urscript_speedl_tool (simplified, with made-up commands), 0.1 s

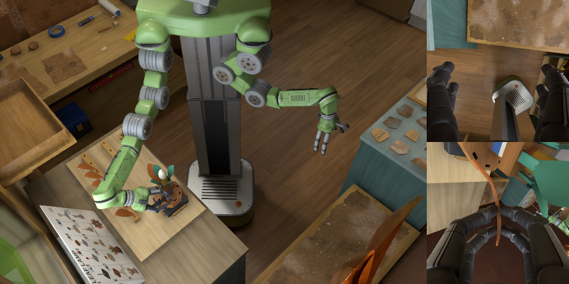R -278 1326 714, 75 62 25, 26 -61 75, 0, tips 18 -5 146, 18 9 146, -18 9 146, -18 -6 145. L 428 1330 991, 18 98 -10, -68 5 -73, 126, tips 18 74 147, 18 -74 147, -18 -74 147, -18 74 147. Base. Camera 1540, -5 80 60, 100 6 0

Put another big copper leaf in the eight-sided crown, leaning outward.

right: speedl(in_tool([0.011, 0.004, 0.008, -0.04, 0.02, 0.02]), a=5)
right: rq_move(255)
right: set_thumb([0.000, 0.000, 0.000])
right: set_index([0.000, 0.010, 0.006])
right: set_middle([0.000, 0.000, 0.000])
right: set_ring([0.000, 0.006, -0.011])
left: speedl(in_tool([-0.004, -0.004, -0.002, 0.00, 0.00, 0.00]), a=5)
left: rq_move(0)
left: set_thumb([0.000, 0.000, 0.000])
left: set_index([0.000, 0.000, 0.000])
left: set_middle([0.000, 0.000, 0.000])
left: set_ring([0.000, 0.000, 0.000])
set_base([0.000, 0.000, 0.00])
